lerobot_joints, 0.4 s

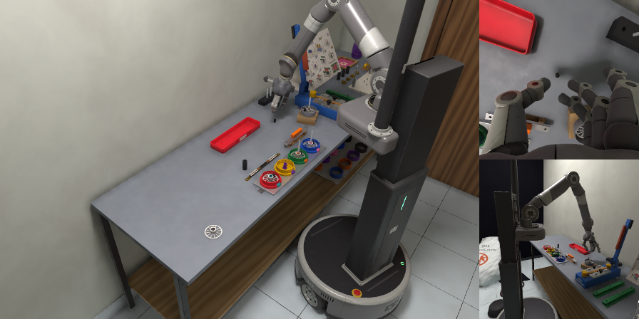R joints -4 45 9 109 -21 17 76, 619 115 904, 21 7 -98, 57 -82 7, 32, tips 0 -29 176, 30 89 178, 0 27 178, -30 10 172. Torso joints 875. Base. Camera -777 1211 1949, 66 -41 -62, -53 -85 0
{"j1.pos": -3.7, "j2.pos": 45.1, "j3.pos": 8.6, "j4.pos": 108.9, "j5.pos": -21.4, "j6.pos": 16.8, "j7.pos": 75.9, "grip.pos": 21, "thumb_x.pos": 0.0, "thumb_y.pos": -28.6, "thumb_z.pos": 175.5, "index_x.pos": 30.3, "index_y.pos": 88.7, "index_z.pos": 178.5, "middle_x.pos": 0.0, "middle_y.pos": 26.9, "middle_z.pos": 178.4, "ring_x.pos": -30.3, "ring_y.pos": 9.9, "ring_z.pos": 171.6, "t1.pos": 875.3, "forward.pos": 0.0, "left.pos": 0.0, "turn_left.pos": 0.0}

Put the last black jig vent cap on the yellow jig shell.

{"j1.pos": -9.0, "j2.pos": 54.2, "j3.pos": 5.5, "j4.pos": 96.9, "j5.pos": -25.6, "j6.pos": 32.5, "j7.pos": 71.1, "grip.pos": 21, "thumb_x.pos": 0.0, "thumb_y.pos": -28.2, "thumb_z.pos": 175.4, "index_x.pos": 30.3, "index_y.pos": 125.1, "index_z.pos": 157.1, "middle_x.pos": 0.0, "middle_y.pos": 27.4, "middle_z.pos": 178.3, "ring_x.pos": -30.3, "ring_y.pos": 125.1, "ring_z.pos": 156.7, "t1.pos": 875.3, "forward.pos": 0.0, "left.pos": 0.0, "turn_left.pos": 0.0}
